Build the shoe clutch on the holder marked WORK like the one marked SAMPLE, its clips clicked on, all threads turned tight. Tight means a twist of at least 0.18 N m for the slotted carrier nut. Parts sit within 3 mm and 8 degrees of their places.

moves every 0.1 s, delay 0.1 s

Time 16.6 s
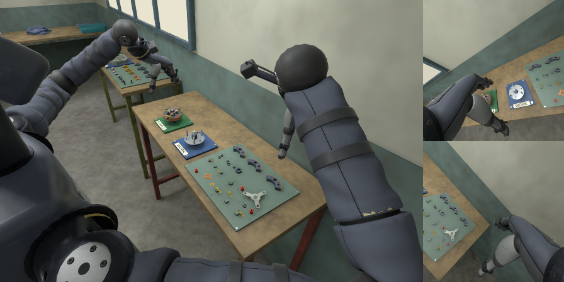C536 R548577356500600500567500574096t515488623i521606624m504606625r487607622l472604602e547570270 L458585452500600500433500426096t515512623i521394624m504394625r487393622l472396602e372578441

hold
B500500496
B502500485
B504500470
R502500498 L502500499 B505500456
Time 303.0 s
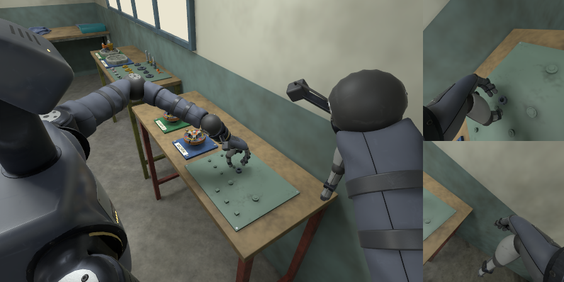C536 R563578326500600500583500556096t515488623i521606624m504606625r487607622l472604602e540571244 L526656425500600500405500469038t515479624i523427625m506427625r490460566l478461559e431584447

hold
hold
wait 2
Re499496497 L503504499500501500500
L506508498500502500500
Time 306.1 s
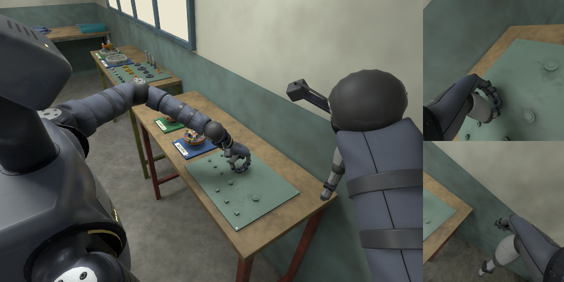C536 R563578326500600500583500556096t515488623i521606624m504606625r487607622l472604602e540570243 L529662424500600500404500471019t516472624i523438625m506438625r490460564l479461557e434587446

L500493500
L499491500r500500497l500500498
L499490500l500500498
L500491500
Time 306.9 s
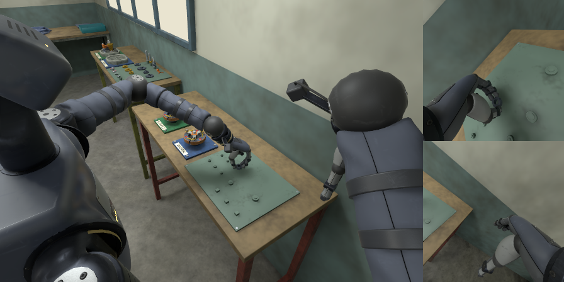C536 R563578326500600500583500556096t515488623i521606624m504606625r487607622l472604602e540570243 L528657424500600500404500471019t516472624i523438625m507439625r490459557l479459552e433585446

hold
hold
Lr499499499
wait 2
L499490500500494500500
L497480502500487500500e501490500
L491477509500478500500e499486501
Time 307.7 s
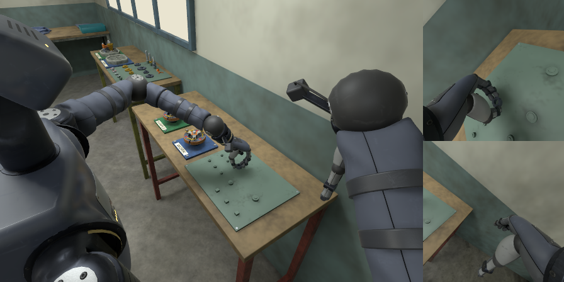C536 R563578326500600500583500556096t515488623i521606624m504606625r487607622l472604602e540570243 L528654425500600500406500465019t516472624i523438625m507439625r490458556l478458551e433583446

L484481516500470500500
L479487520500466500500t500487496i499507498r500499499
L478491521500465500500t500485496m499508497
L478493521500464501500t501483495i499508497m499509496e501498500
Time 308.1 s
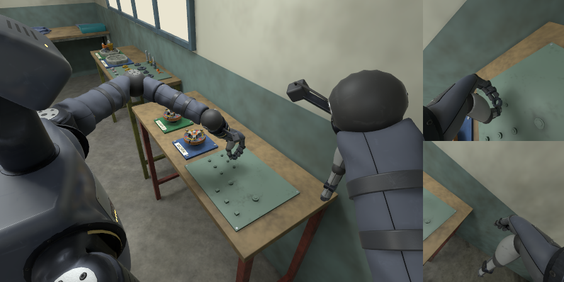C536 R563578326500600500583500556096t515488623i521606624m504606625r487607622l472604602e540570243 L522647430500600500426500433019t516472624i523438625m507439625r490458556l478458551e431580447

L479493520500464501500t501482495i499509497m499510496e503495498
L480493519500464501500t501481494i499510497m500510496
L480493519500464501500
L480494519500464501500
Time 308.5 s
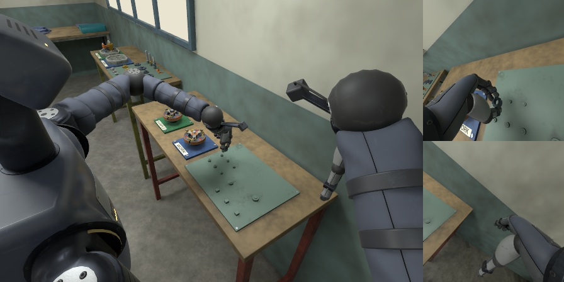C536 R563578326500600500583500556096t515488623i521606624m504606625r487607622l472604602e540570243 L512644440500600500478500402018t515472624i524439625m506439625r490457556l478458551e433580446

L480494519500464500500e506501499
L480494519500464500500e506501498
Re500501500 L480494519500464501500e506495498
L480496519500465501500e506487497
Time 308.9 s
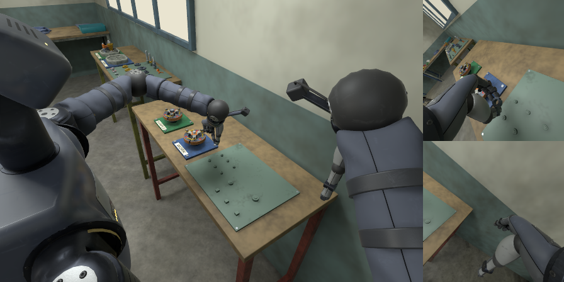C536 R563578326500600500583500556096t515488623i521606624m504606625r487607622l472604602e540570243 L503641448501600500532500405018t515472624i524439625m506439625r490457556l478458551e435579446

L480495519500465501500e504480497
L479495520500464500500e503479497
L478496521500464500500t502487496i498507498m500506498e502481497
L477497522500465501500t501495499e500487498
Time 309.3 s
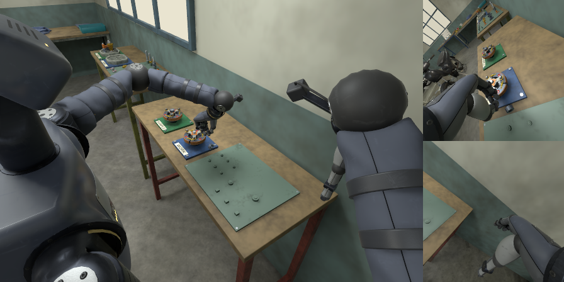C536 R563578326500600500583500556096t515488623i521606624m504606625r487607622l472604602e540570243 L494639457501600500576500435000t516456619i523446623m506448622r490457556l478458551e436571444

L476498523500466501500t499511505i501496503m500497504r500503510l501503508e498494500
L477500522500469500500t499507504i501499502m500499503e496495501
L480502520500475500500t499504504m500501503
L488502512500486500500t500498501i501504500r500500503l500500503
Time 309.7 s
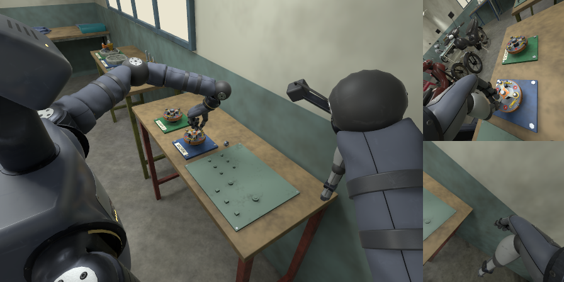C536 R563578326500600500583500556096t515488623i521606624m504606625r487607622l472604602e540570243 L484639467500600500598500479003t515463623i523444625m506446625r490460564l479461558e435569445

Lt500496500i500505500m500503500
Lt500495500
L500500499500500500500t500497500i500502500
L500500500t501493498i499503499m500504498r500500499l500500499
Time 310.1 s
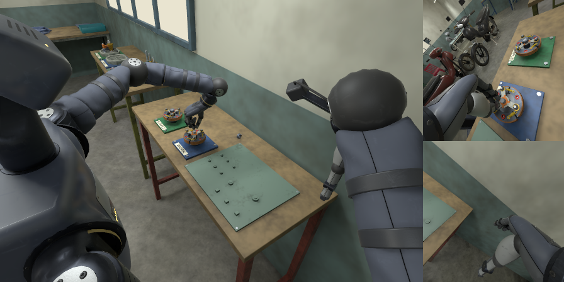C536 R563578326500600500583500556096t515488623i521606624m504606625r487607622l472604602e540570243 L482639469500600500599500487000t515460624i524448626m506449625r490460566l478461560e434570445

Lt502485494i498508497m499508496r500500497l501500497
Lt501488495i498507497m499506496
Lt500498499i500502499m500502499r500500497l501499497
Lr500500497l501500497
